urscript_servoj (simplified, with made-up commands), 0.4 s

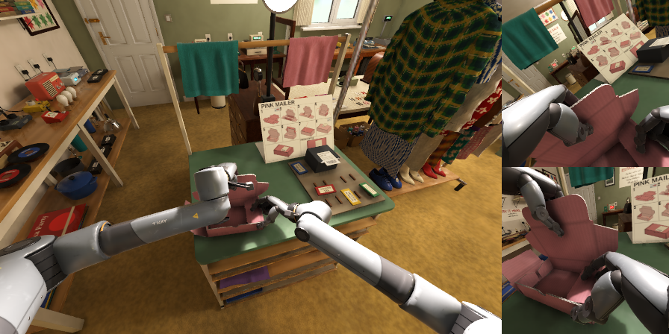R joints 5 44 -37 113 49 -30 44, 508 -70 853, -6 72 -69, 99 13 5, 34, tips 17 9 123, 26 77 125, 6 43 69, -13 40 61. L joints 46 42 -66 114 13 -70 81, 577 6 957, 18 -13 -97, -98 7 -19, 0, tips 16 -37 123, 24 -51 123, 6 -49 123, -13 -47 121. Torso joints 694. Base. Head -6 43. Camera 131 -9 1455, 73 -7 -68, -10 -100 0
right: servoj([0.0955, 0.7733, -0.6491, 1.9671, 0.8617, -0.5159, 0.7755])
right: rq_move(164)
right: set_thumb([0.017, 0.009, 0.123])
right: set_index([0.026, 0.077, 0.125])
right: set_middle([0.006, 0.043, 0.069])
right: set_ring([-0.013, 0.040, 0.061])
left: servoj([0.8017, 0.7381, -1.1474, 1.9846, 0.2268, -1.2291, 1.4204])
left: rq_move(255)
left: set_thumb([0.016, -0.037, 0.123])
left: set_index([0.024, -0.051, 0.123])
left: set_middle([0.006, -0.049, 0.123])
left: set_ring([-0.013, -0.047, 0.121])
set_torso([0.694])
set_base([0.000, 0.000, 0.0000])
set_head([-0.0988, 0.7501])

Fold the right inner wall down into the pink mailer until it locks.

right: servoj([0.1149, 0.7704, -0.6694, 1.9515, 0.8672, -0.5293, 0.7840])
right: rq_move(162)
right: set_thumb([0.017, 0.010, 0.123])
right: set_index([0.026, 0.080, 0.125])
right: set_middle([0.006, 0.043, 0.071])
right: set_ring([-0.013, 0.041, 0.063])
left: servoj([0.8023, 0.7301, -1.1529, 1.9764, 0.2210, -1.2277, 1.4245])
left: set_thumb([0.020, -0.066, 0.108])
left: set_index([0.023, -0.036, 0.116])
left: set_middle([0.006, -0.041, 0.119])
left: set_ring([-0.013, -0.041, 0.118])
set_base([0.000, 0.000, 0.0004])
set_head([-0.0967, 0.7503])
